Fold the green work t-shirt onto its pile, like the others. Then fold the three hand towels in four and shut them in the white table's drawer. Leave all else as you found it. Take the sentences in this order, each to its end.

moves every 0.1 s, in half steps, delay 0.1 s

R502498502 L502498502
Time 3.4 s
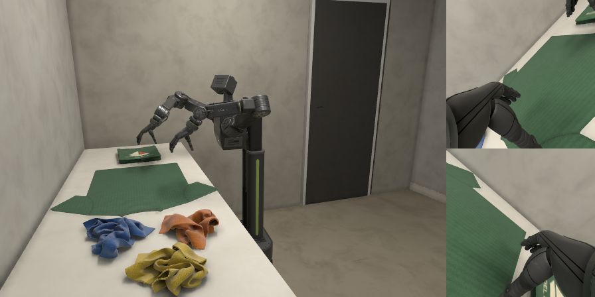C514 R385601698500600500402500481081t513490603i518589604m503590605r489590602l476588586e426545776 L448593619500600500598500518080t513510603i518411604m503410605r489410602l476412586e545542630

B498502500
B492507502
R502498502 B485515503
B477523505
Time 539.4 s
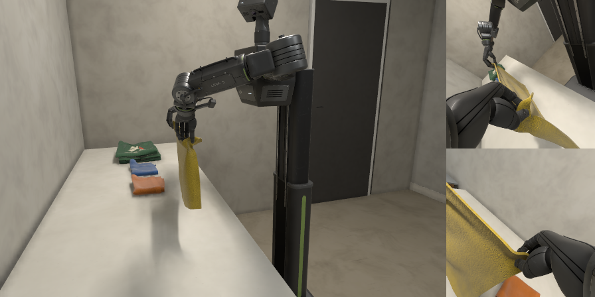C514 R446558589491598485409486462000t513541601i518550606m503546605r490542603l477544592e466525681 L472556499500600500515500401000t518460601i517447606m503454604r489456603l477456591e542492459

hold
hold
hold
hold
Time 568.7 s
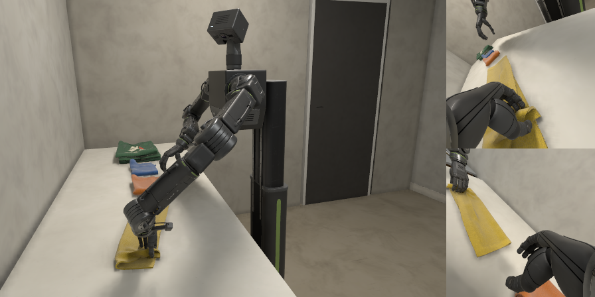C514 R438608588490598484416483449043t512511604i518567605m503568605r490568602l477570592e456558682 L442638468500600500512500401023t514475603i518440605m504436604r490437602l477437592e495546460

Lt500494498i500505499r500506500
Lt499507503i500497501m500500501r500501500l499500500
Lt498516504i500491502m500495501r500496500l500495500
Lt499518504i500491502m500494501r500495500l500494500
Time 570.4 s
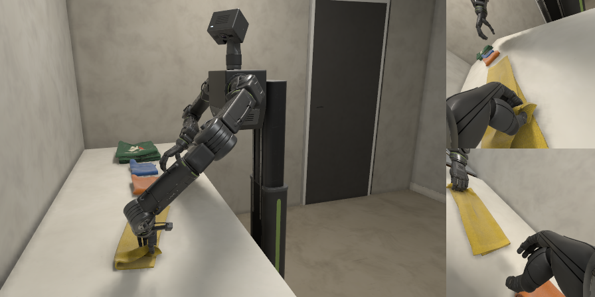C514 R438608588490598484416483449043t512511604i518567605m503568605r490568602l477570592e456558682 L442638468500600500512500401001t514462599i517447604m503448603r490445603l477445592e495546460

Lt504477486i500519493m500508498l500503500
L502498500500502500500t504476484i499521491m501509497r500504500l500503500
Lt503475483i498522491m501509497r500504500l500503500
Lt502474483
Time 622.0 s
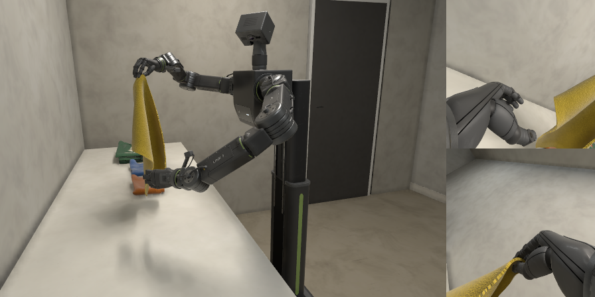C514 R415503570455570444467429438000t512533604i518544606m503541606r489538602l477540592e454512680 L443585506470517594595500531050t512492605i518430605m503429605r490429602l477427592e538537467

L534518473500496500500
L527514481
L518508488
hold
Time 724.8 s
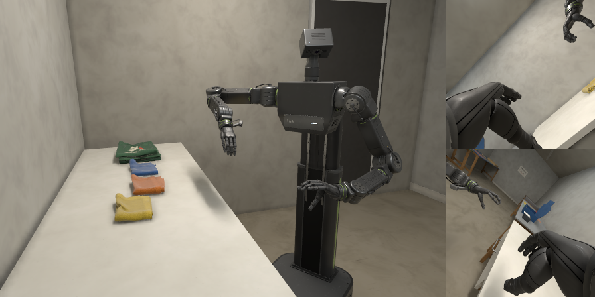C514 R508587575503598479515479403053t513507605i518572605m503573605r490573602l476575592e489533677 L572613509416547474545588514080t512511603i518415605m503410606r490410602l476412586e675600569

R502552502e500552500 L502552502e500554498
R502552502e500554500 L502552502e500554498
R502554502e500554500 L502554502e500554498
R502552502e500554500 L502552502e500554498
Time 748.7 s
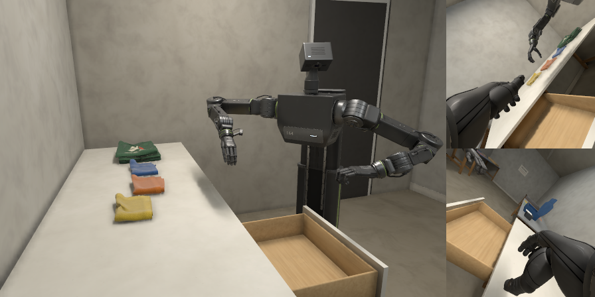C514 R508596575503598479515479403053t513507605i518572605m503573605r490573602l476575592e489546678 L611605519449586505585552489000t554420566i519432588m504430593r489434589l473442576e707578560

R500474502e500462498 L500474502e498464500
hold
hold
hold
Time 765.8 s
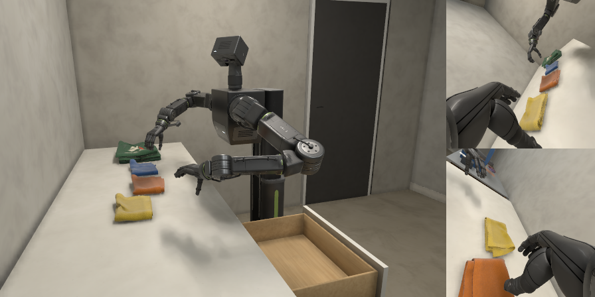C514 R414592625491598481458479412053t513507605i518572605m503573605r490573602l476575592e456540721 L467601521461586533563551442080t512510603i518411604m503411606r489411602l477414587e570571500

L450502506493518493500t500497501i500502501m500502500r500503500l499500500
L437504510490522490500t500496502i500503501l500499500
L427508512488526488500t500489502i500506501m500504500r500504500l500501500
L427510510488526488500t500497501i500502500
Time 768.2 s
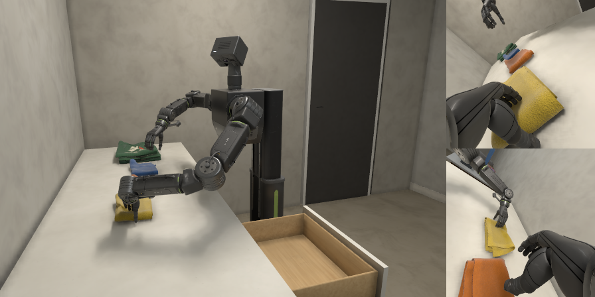C514 R414592625491598481458479412053t513507605i518572605m503573605r490573602l476575592e457540721 L410638535495599515528516405070t512502605i517420605m503419606r490419602l477420590e488585502

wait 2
L502500500
L502502500
Li500499501
L502502500
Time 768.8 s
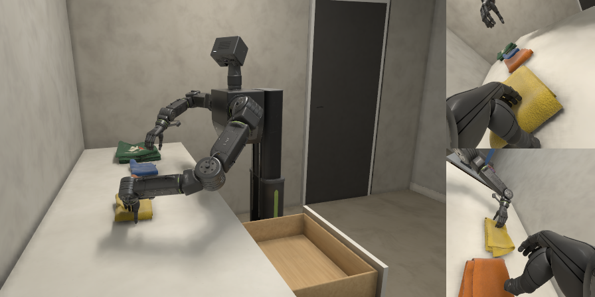C514 R414592625491598481458479412053t513507605i518572605m503573605r490573602l476575592e456540721 L410639535495599515528516405070t512502605i517420605m503419605r490419602l477420590e488586502

L502502500m500500499
L502504500
hold
Li501500499
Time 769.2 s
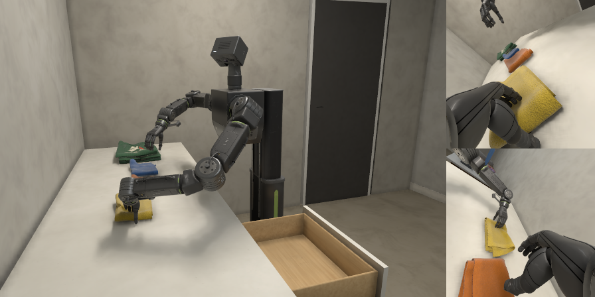C514 R414592625491598481458479412053t513507605i518572605m503573605r490573602l476575592e456540721 L410639535495599515528516405070t512502605i517419606m503419605r490418602l477420590e488586503

Lt500497500i500502499m500503501r500503500l500501500
L500500502
L501500504t500495500i500505500m500506501r500505500l500502501
L501500504t500496500i500503500m500502500r500506500l499502501
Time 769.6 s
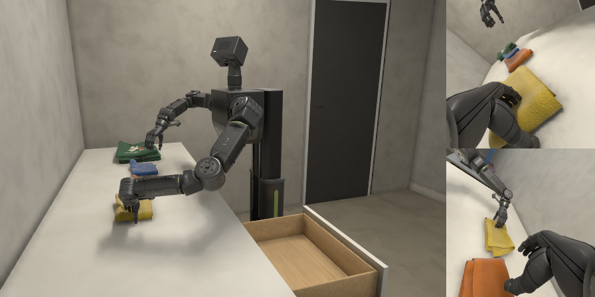C514 R414592625491598481458479412053t513507605i518572605m503573605r490573602l476575592e456540721 L410639536495599515528516405067t512500605i518420605m504420605r490421602l478423591e488586503

L501502506t501485500i500509501m500505500r500506500l499502501
L501502506t500499500i500503500m500502500r500502500
L501502506t500497500i500506500m500505500r500505500l500504500
L501502506m500505500
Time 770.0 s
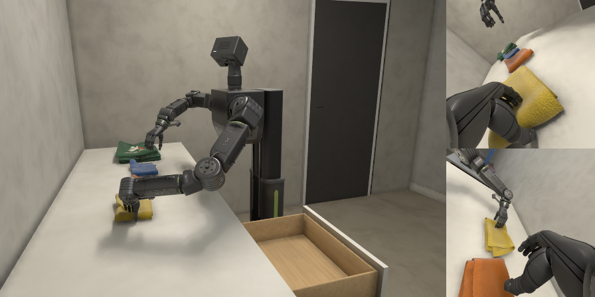C514 R414592625491598481458479412053t513507605i518572605m503573605r490573602l476575592e456540721 L409639536495599515528516405054t513491605i518424605m504424605r490426602l477425592e488586503

L501502506t500497500i500506500m500505500r500505500l500504500
L501502506i500506500m500505500r500504500
L501504506t500497500i500506500m500505500r500505500l500505500
L499504506t500496499m500505500r500505500l500504500
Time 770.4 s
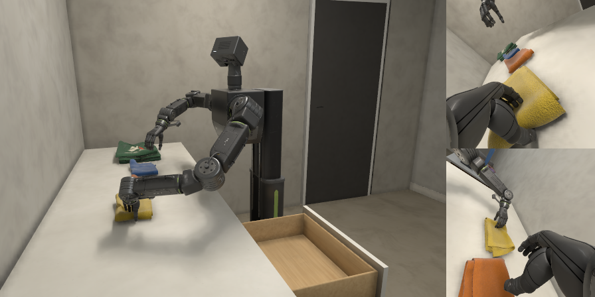C514 R414592625491598481458479412053t513507605i518572605m503573605r490573602l476575592e456540721 L409639538495599516528516405050t513491605i517428605m504428605r490430602l477430592e488586503

L499504506i500506500m500505500r500505500l500504500
L501502506t500496500m500505500r500505500l500503500
L501504506t500496500i500505500m500509500r500505500l500504500
L501504506i500505500m500505500r500505500l500504500
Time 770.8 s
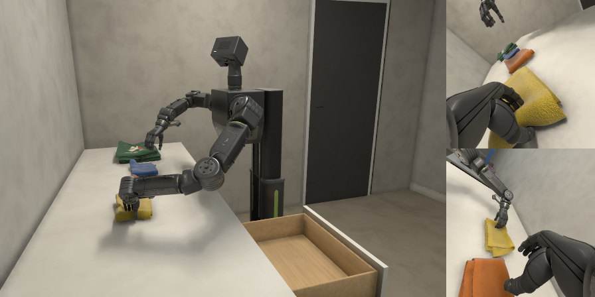C514 R414592625491598481458479412053t513507605i518572605m503573605r490573602l476575592e456540721 L409639539495599516528516405042t513487604i518433605m504433605r490435602l477435592e487587504

L501504504t500496500i500509500m500508500r500505500l500505500
L501504504t500496500i500505500m500505500r500505500l500504500
L501504504t500491500i500509500m500509500r500505500l500505500
L501504504t500490500i500505500m500505500r500505500l500504500
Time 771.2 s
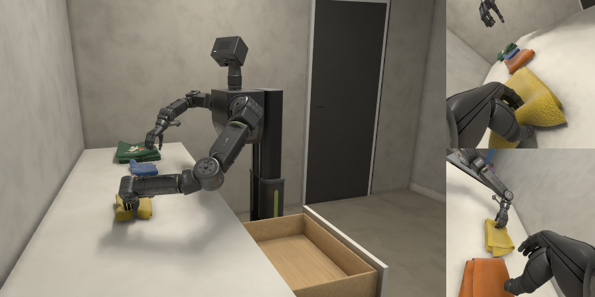C514 R414592625491598481458479412053t513507605i518572605m503573605r490573602l476575592e456540721 L408639540495599516528517405035t513485604i518437605m504437605r490439602l476440592e487587504

L501504504t500489500i500509500m500509500r500505500l500505500
L501504504t500494500i500507500m500500499r500505500
L501504504t500499499i500507499r500506500l501506500
L501506506t501485496i500509498m500505499r500506500l501502500
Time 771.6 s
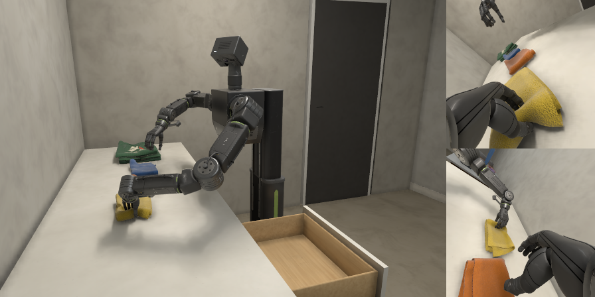C514 R414592625491598481458479412053t513507605i518572605m503573605r490573602l476575592e456540721 L408639541495599516528516405027t513481606i518441606m503441605r490443603l476446592e486587505

L501504506t503469488i499517494m500510498
L501504506t505457479i499524491m500513497r500505499
L501504504t504462479i499522491m500511496
Lt505469481l500501500
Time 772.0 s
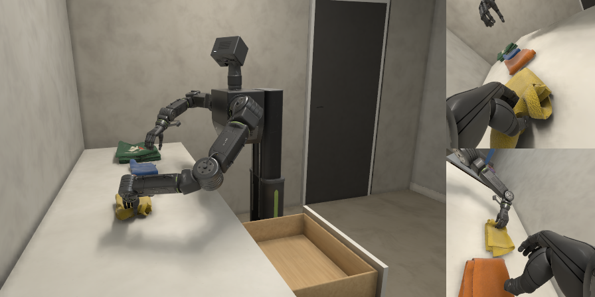C514 R414592625491598481458479412053t513507605i518572605m503573605r490573602l476575592e456540721 L408639542495599516528516405009t513468602i517446605m503446604r490447603l477447592e486587505

L502504502i500522491m501510496r500504499
Lt505469482l500502500
Li500523491m501511497r501507497
Lt504469481m500511496l500502500
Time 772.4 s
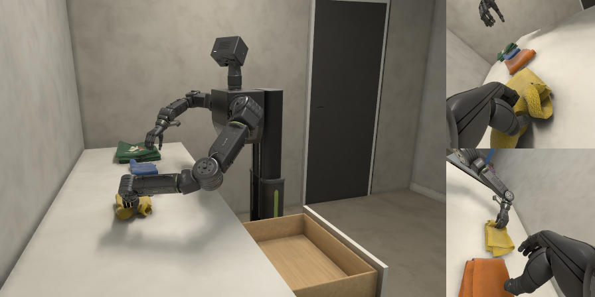C514 R414592625491598481458479412053t513507605i518572605m503573605r490573602l476575592e456540721 L407639542495599515528516405008t515467602i520446605m504446604r489447603l477449592e486587505

Lm500512496
Lt505468481i502523491r500505498
hold
Lt505468480i503523490l500501500
Li502524490m501512496
hold
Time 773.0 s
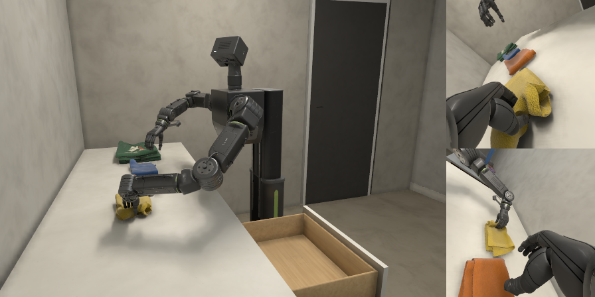C514 R414592625491598481458479412053t513507605i518572605m503573605r490573602l476575592e456540721 L408639542495599515528516405008t513467602i514446605m503447605r490449602l477450592e486587505

hold
Lt504467479l500501500
L504504499m499512495
hold
L504498501
L503490504
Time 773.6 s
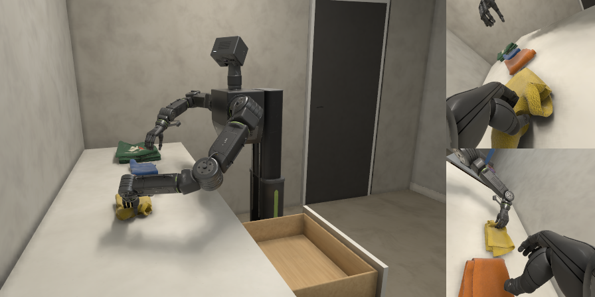C514 R414592625491598481458479412053t513507605i518572605m503573605r490573602l476575592e456540721 L408639542495599515528516405008t515467603i518447605m504447605r489449601l477452592e486587505

L501478506498500498500
L500464508
L498450513498500498500
L499438515498500498500
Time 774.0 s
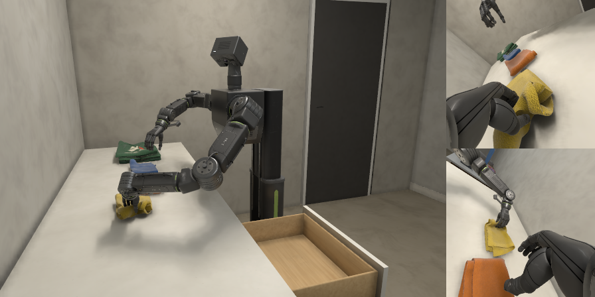C514 R414592625491598481458479412053t513507605i518572605m503573605r490573602l476575592e456540721 L407636543495599514528515405007t516467603i518447606m503448605r489450601l477452592e486586504

L499430516i498524489
L498426519
L498424521500500498500
L500424522e484462483
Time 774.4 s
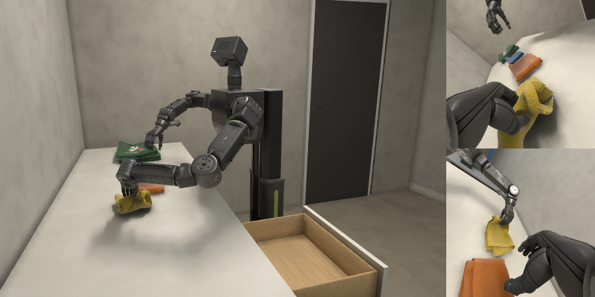C514 R414592625491598481458479412053t513507605i518572605m503573605r490573602l476575592e457540721 L407627545496599513528514405007t516467603i518447606m503448605r489450601l477452592e485583502

L500424522e484454479
L504424520
L505426515
L507426507502500502500e494460479
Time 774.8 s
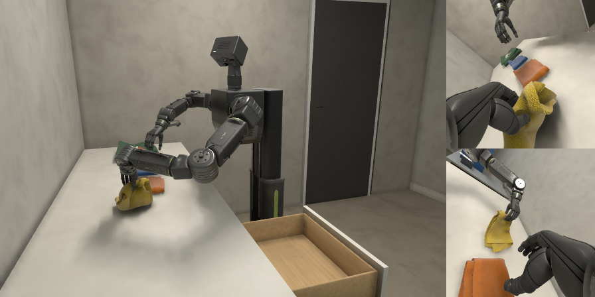C514 R414592625491598481458479412053t513507605i518572605m503573605r490573602l476575592e456540721 L407614549497599513528513405007t516467603i518447606m503448605r489450601l477452592e483577499

L512426500e499458476
L517426495504500501500e505454471
L523428492e508454470
L526430487504500501500e513458471
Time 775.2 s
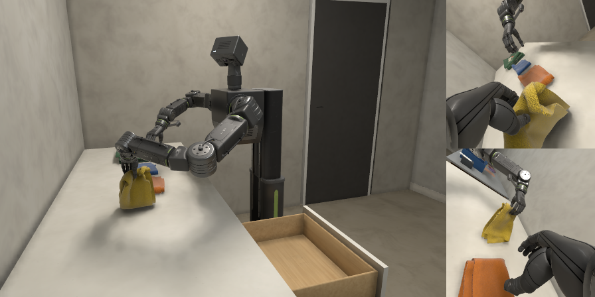C514 R414592625491598481458479412053t513507605i518572605m503573605r490573602l476575592e456540721 L408601550496599514528514405007t516467603i518447606m503448605r489450601l477452592e482570495

L526434485e515464475
L525442483
L522454486502500500500
L518466486e511480486
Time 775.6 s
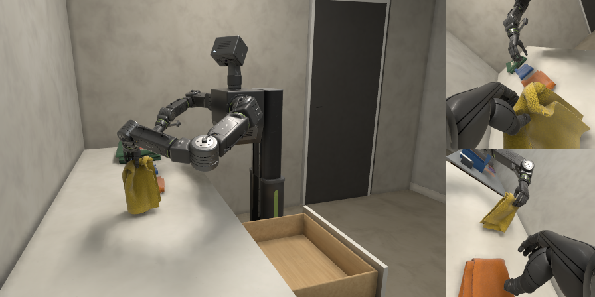C514 R414592625491598481458479412053t513507605i518572605m503573605r490573602l476575592e456539721 L412590548496599515528516405007t516467603i518447606m503448605r489450601l477452592e485564491

L513476491502500500500e508482488
L509488494
L506494497502500500500
hold
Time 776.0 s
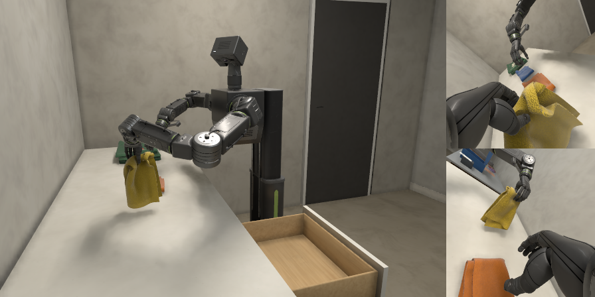C514 R414592625491598481458479412053t513507605i518572605m503573605r490573602l476575592e456540721 L414585546496599516528516405007t516467603i518447606m503448605r489450601l477452592e487561488

hold
hold
hold
hold
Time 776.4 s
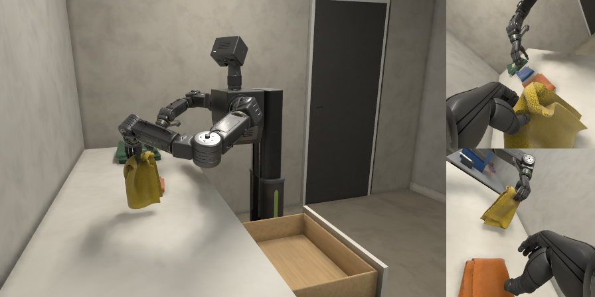C514 R414592625491598481458479412053t513507605i518572605m503573605r490573602l476575592e456540721 L414585546496599516528517406007t516467602i518446606m503448605r489450601l477452592e487560488

hold
hold
hold
hold
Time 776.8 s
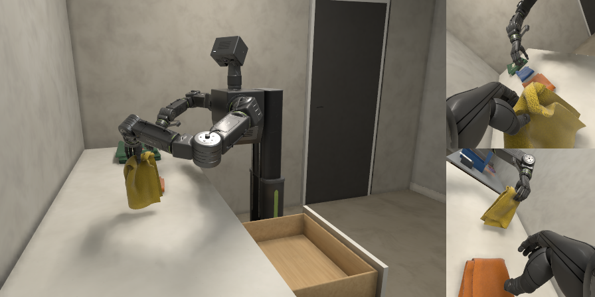C514 R414592625491598481458479412053t513507605i518572605m503573605r490573602l476575592e456540721 L414585546496599516528517406007t516467602i518446606m503448605r489450601l477452592e487560488

hold
hold
hold
hold
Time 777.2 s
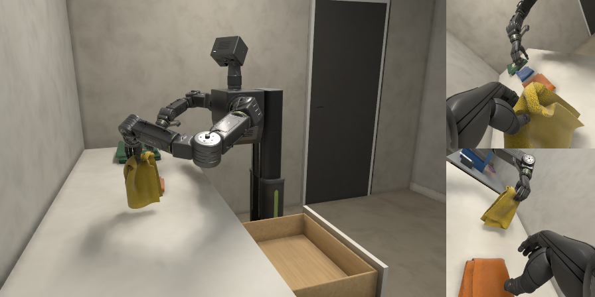C514 R414592625491598481458479412053t513507605i518572605m503573605r490573602l476575592e456540721 L414585546496599516528517406007t516467602i518446606m503448605r489450601l477452592e487561488

hold
hold
hold
hold
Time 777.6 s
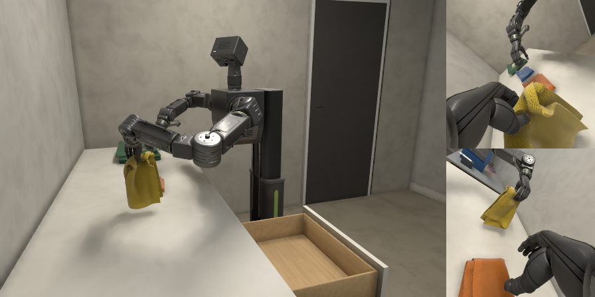C514 R414592625491598481458479412053t513507605i518572605m503573605r490573602l476575592e456540721 L414585546496599516528517406007t516467602i518446606m503448605r489450601l477452592e487561488

hold
hold
hold
hold
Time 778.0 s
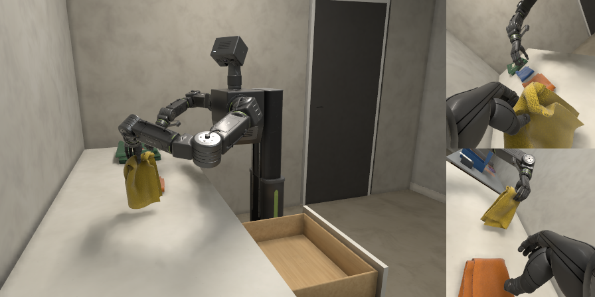C514 R414592625491598481458479412053t513507605i518572605m503573605r490573602l476575592e456540721 L414585546496599516528517406007t516467602i518446606m503448605r489450601l477452592e487561488

hold
hold
hold
hold
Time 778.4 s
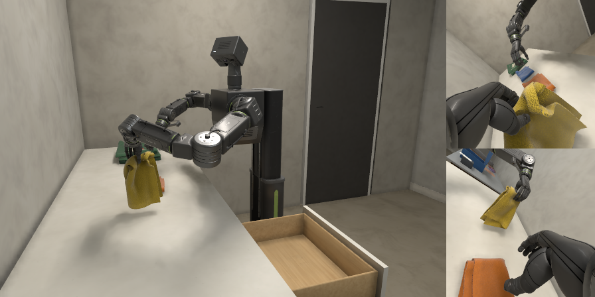C514 R414592625491598481458479412053t513507605i518572605m503573605r490573602l476575592e456540721 L414585546496599516528517406007t516467602i518446606m503448605r489450601l477452592e487561488

hold
hold
hold
hold
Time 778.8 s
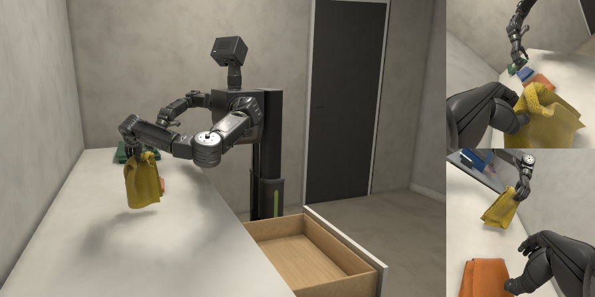C514 R414592625491598481458479412053t513507605i518572605m503573605r490573602l476575592e456540721 L414585546496599516528517406007t516467602i518446606m503448605r489450601l477452592e487561488

hold
hold
hold
hold
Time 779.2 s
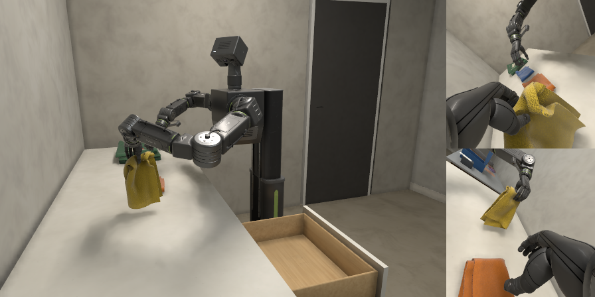C514 R414592625491598481458479412053t513507605i518572605m503573605r490573602l476575592e456540721 L414585546496599516528517406007t516467602i518446606m503448605r489450601l477452592e487561488

hold
B497501500
B490503500
L504498501 B480507500
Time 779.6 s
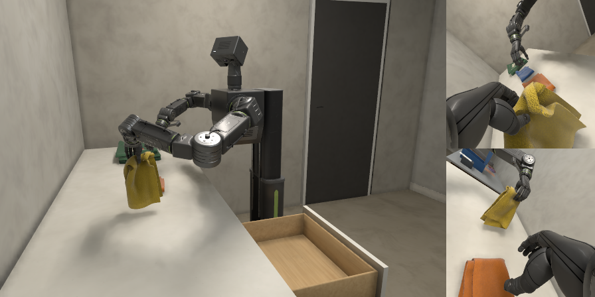C514 R414592625491598481458479412053t513507605i518572605m503573605r490573602l476575592e457540721 L414585546496599516528517406007t516467602i518446606m503448605r489450601l477452592e487560488

B470511500
B460514500
B452516500
B446518500
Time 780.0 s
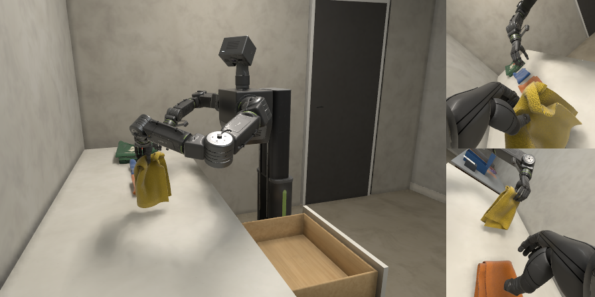C514 R427592624491598481458479412053t513507605i518572605m503573605r490573602l476575592e470540720 L427585546496599516528517406007t516467602i518446606m503448605r489450601l477452592e500560487

B441520500
B438521500
B436522500
B435522500
